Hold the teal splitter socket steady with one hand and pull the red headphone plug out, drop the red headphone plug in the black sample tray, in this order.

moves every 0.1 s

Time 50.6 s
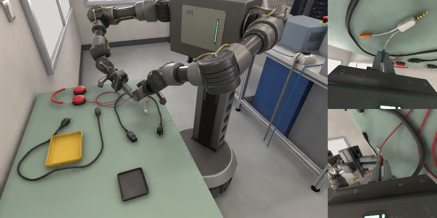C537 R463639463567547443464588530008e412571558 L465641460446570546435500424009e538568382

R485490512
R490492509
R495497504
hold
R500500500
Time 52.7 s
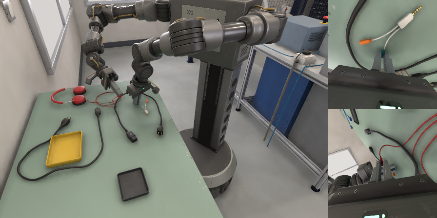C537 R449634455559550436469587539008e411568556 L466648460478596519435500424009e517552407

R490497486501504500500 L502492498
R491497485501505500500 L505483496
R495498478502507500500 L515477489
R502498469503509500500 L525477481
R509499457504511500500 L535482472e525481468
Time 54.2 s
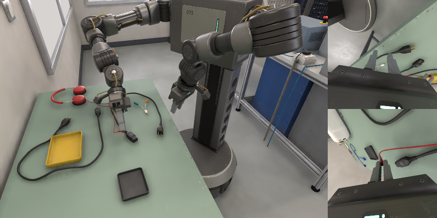C537 R462633391517564425500576565008e421571496 L514632422477595519435500424029e565536367

R517500445504515501500 L545495465e563497481
R518501445504514501500 L546495465e566499485
R518501445504512500500 L546495465e568500489
R518502447504511500500 L546495465e570501494
R516503452503509501500 L544495466e568503499
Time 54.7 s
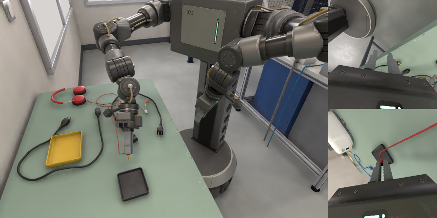C537 R471634363501570428515571569008e443570468 L537629405477595519435500424029e598536360

R513503463502506501500 L537496471e557503503
R508502475501504501500 L527497479
R503501488 L514498489
R499500497500501500500
L500500500
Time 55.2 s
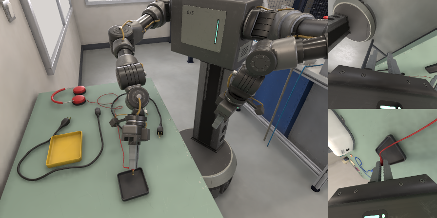C537 R475635352495571430519570569008e458570458 L548628396477595520435500424029e617537362

hold
R500500500
hold
hold
hold
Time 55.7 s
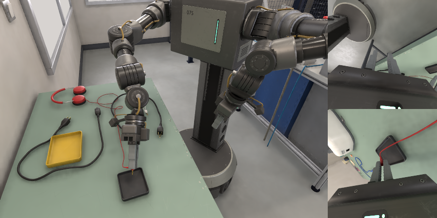C537 R474635352495571430519570569008e458570459 L548628396478596519435500424029e616537361

R501503495
R504507489
R506513486
R505517487
R503517492
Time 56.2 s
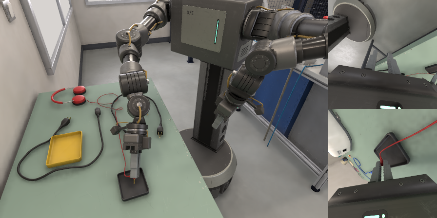C537 R476640347496571430519569570008e466574455 L548628396478596519435500424029e616537361

R501512497
R499506500
hold
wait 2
R500500500500500500524
hold
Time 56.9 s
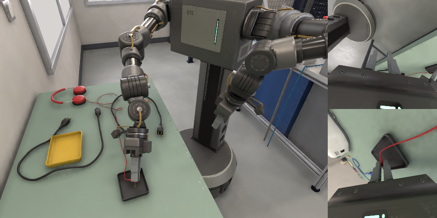C537 R476643347495571430519570569008e468576455 L548628396478596519435500424029e616537361

hold
hold
hold
hold
R500497503
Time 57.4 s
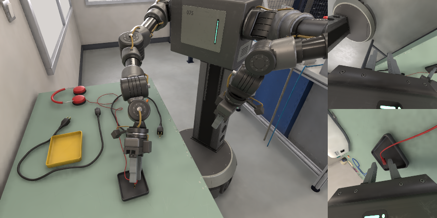C537 R476643347495571430519570569032e468576455 L548628396478596519435500424029e616537361

R501492507
R501482512
R500471514
R500462513e477473508
R501458509
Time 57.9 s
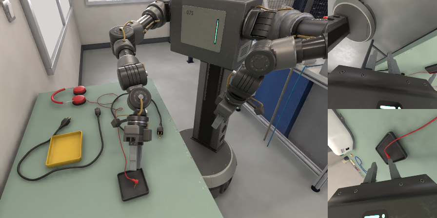C537 R476633352495571430519570569032e459569458 L548628396478596519435500424029e616537361

R501461506
R500469504
R500481503
R500491501
hold
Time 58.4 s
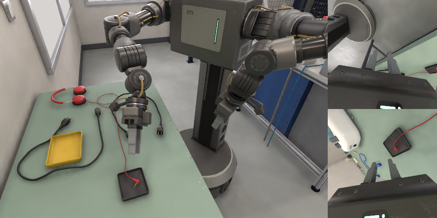C537 R477620354495571430519570569032e455561459 L548628396478596519435500424029e616537361

hold
hold
hold
hold
hold
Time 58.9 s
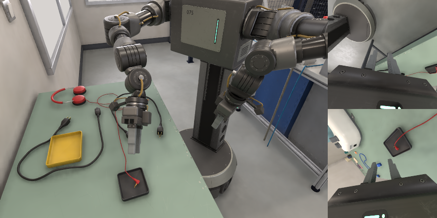C537 R477619354495571430519570569032e455561459 L548628396478596519435500424029e616537361

hold
hold
hold
hold
hold
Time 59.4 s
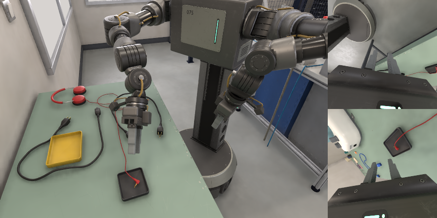C537 R477619354495571430519570569032e455561459 L548628396478596519435500424029e616537361

hold
hold
hold
hold
hold
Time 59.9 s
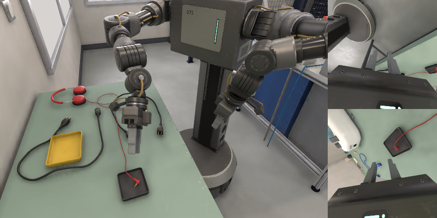C537 R477619354495571430519570569032e455561459 L548628396478596519435500424029e616537361

done
